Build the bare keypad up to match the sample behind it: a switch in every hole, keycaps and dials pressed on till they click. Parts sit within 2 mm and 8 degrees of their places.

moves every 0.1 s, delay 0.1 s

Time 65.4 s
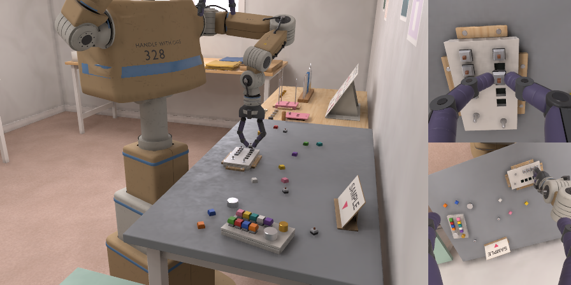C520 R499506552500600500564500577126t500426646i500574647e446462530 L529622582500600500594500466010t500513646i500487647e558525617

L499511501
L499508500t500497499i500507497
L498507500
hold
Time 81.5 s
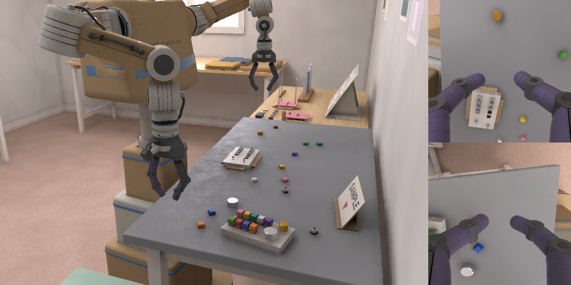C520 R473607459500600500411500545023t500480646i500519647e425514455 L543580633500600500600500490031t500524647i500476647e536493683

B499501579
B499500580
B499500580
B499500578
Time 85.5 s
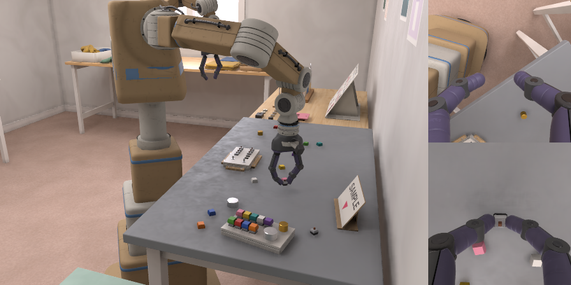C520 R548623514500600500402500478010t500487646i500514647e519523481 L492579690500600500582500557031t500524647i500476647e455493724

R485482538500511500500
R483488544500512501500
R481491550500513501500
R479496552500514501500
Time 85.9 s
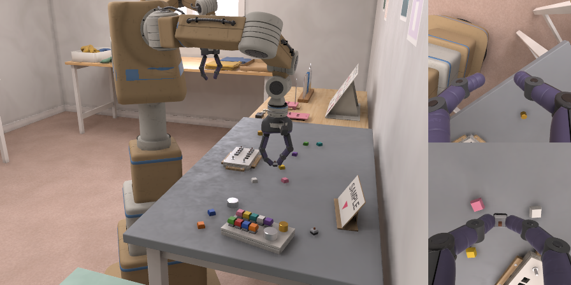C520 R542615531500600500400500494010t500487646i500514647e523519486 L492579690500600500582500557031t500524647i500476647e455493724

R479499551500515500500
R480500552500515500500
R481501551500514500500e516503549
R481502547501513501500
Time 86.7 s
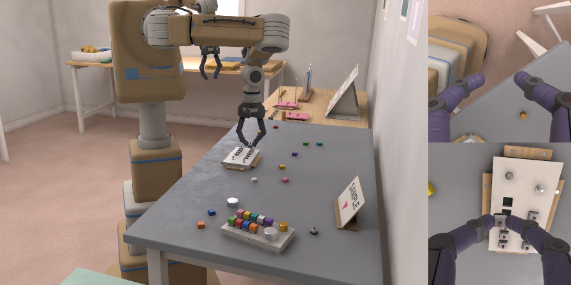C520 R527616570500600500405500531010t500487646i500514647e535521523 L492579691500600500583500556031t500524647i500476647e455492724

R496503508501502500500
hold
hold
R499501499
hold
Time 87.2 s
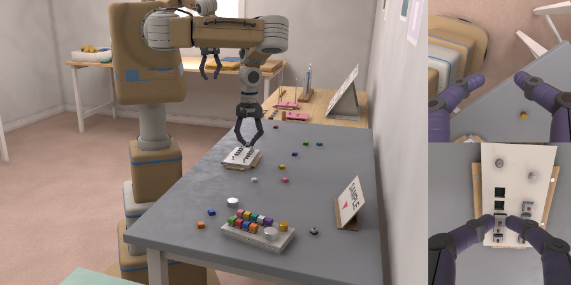C520 R526617573500600500406500534010t500487646i500514647e536522527 L492580691500600500582500557031t500524647i500476647e455493724

R499502499 Le503497500
R500507499
R500513499
R499516498500501500500
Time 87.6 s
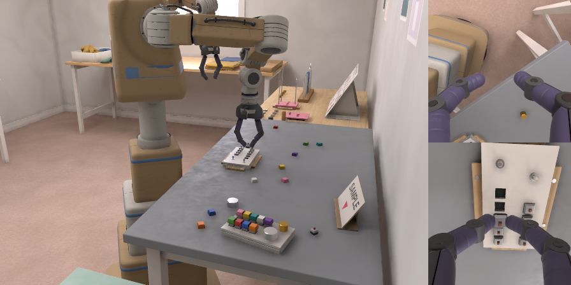C520 R526618573500600500406500534010t500487646i500514647e535522528 L492580691500600500583500557031t500524647i500476647e456492724

R500515498
R500513499
R499510500
R499508500
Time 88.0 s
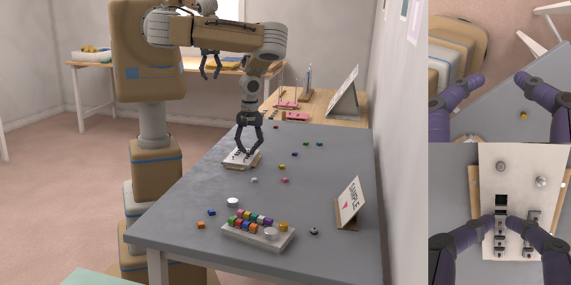C520 R526624573500600500406500535010t500487646i500514647e535527528 L492580691500600500583500557031t500524647i500476647e455492724

R499508499
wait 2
R499502499t500503499i500496499
R499501499t500501500i500498500
R499499499t500499500i500501500
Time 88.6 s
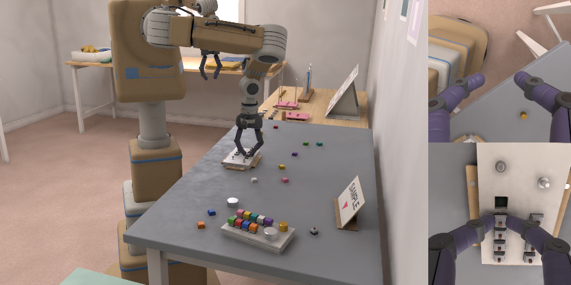C520 R526626573500600500406500535010t500487646i500514647e535528528 L492580691500600500582500557031t500524647i500476647e455492724

R499495499t500497500i500503500
R499490500t500495500i500505500
R500485498t500494500i500505500
R501483491500501500500i500503500
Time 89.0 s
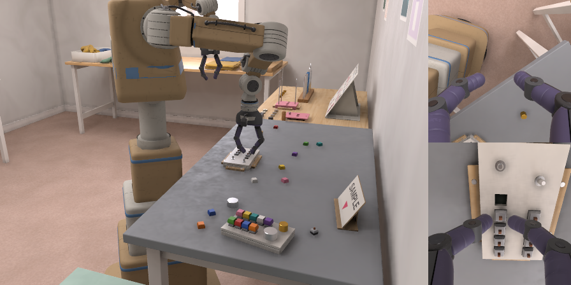C520 R526623573500600500406500535018t500483646i500518647e535527528 L492580691500600500583500557031t500524647i500476647e455492724

R504483482500503500500
R507486469499505500500
R510489459499507500500
R513494449500508500500e490490449
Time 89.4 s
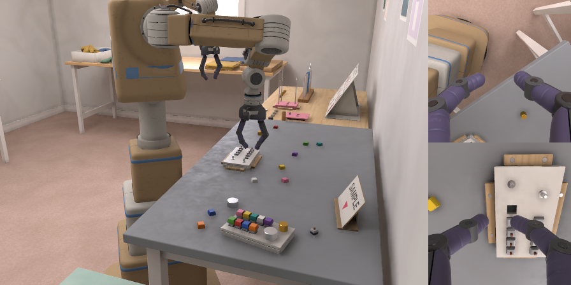C520 R529616563500600500408500540023t500480646i500520647e535522520 L492580691500600500583500557031t500524647i500476647e455492724

R514499445500509500500e485493446
R514501444500509500500e481495449
R514501443500510500500
R513500444500509500500
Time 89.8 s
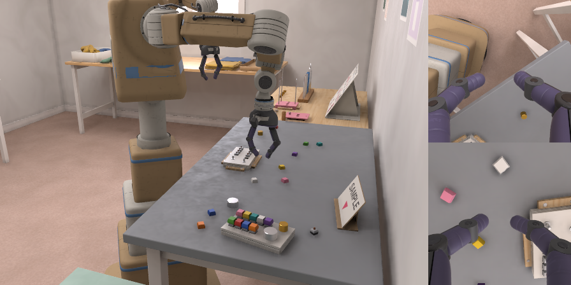C520 R535615540500600500414500552023t500480646i500520647e529518497 L492580690500600500582500557031t500524647i500476647e456492724

R514500443499509500500
R514501443499509500500
R513501444499510500500
R514501443499510499500
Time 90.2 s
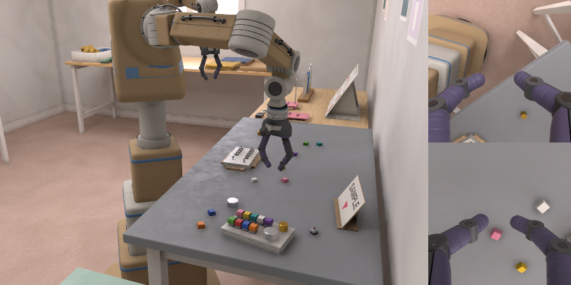C520 R542615515500600500423500563023t500480646i500520647e517518479 L492580690500600500582500557031t500524647i500476647e455492724

R514501444500509499500
R514500445500509500500
R514500443499510500500e490498491
R514501444499510499500e494498495
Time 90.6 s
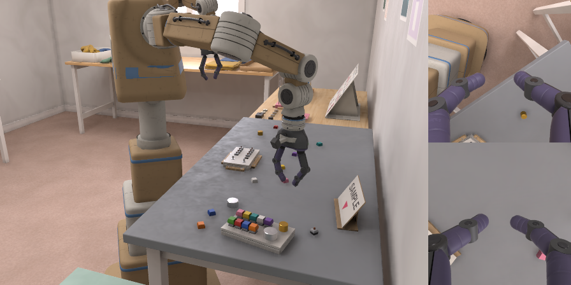C520 R548615490499600501433499574023t500480646i500520647e508519470 L492580690500600500582500557031t500524647i500476647e455492724

R514501446499509499500
R513503449499508500500
R511506454499507500500
R509509464498506499500
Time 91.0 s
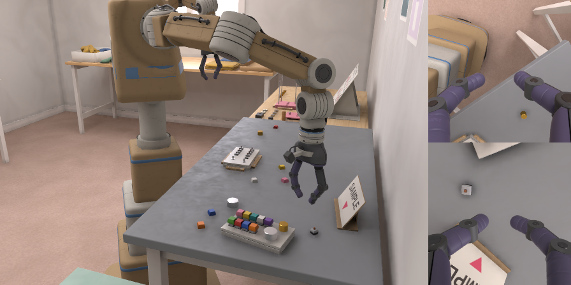C520 R555615467499600501443499582023t500480646i500520647e507519469 L492579690500600500582500557031t500524647i500476647e455492724

R506510476498504499500
R504509485499503499500
R502507492
R500504496
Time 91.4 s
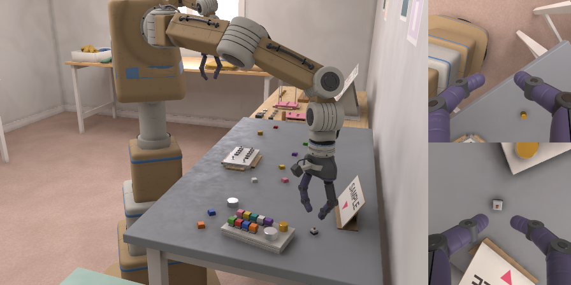C520 R557619458500600500448500585023t500480646i500520647e512522473 L492579690500600500583500557031t500524647i500476647e455492724

hold
hold
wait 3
R499500502
hold
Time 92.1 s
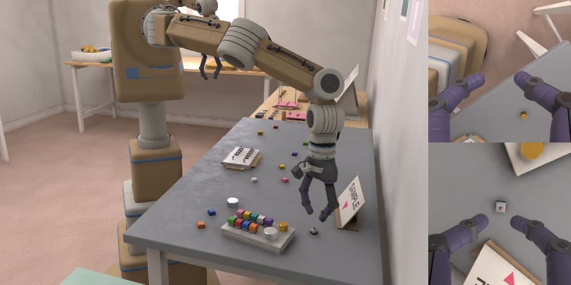C520 R558620457500600500448500585023t500480646i500520647e512523474 L492579690500600500582500557031t500524647i500476647e455492724

hold
R499501501
hold
R499502500500501500500
R499510500500503500500
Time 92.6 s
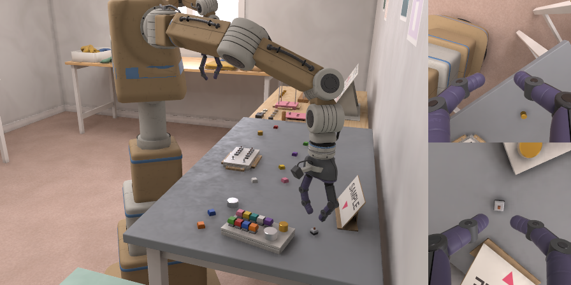C520 R558620458500600500448500585023t500480646i500520647e512523474 L492579690500600500583500557031t500524647i500476647e455492724

R499519500500504500500
R499523500500503500500
R499522500
R499516500
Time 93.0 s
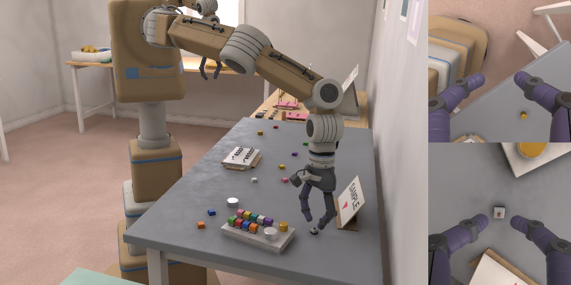C520 R557626457500600500452500588023t500480646i500520647e514527476 L492579690500600500582500557031t500524647i500476647e455492724

R499511500
R499506500
hold
R499502501500500500500
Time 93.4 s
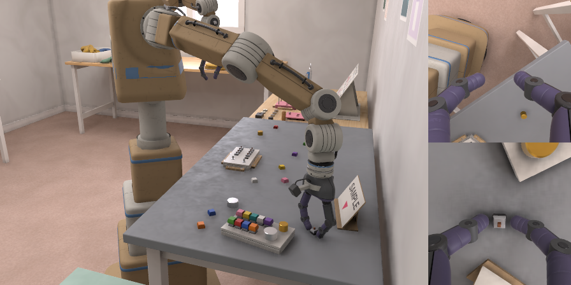C520 R557631457500600500452500588023t500480646i500520647e515531478 L492579690500600500582500557031t500524647i500476647e455492724

hold
Rt500505500i500495500
R499500500
R499499500500501500500t500506500i500495500
R499498500t500506500i500495500
Rt500505500i500495500
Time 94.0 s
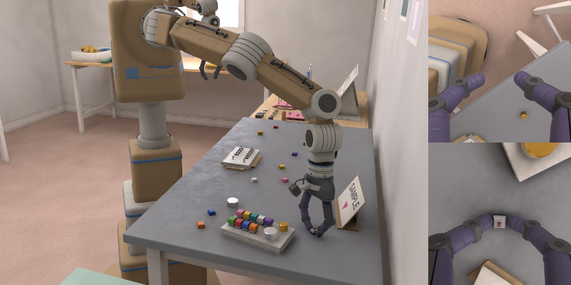C520 R557631457500600500452500588014t500484646i500515647e515531478 L492580690500600500582500557031t500524647i500476647e456492724

Rt500502499i500498499
Rt500503498i500494497
hold
Rt500505499i500493498
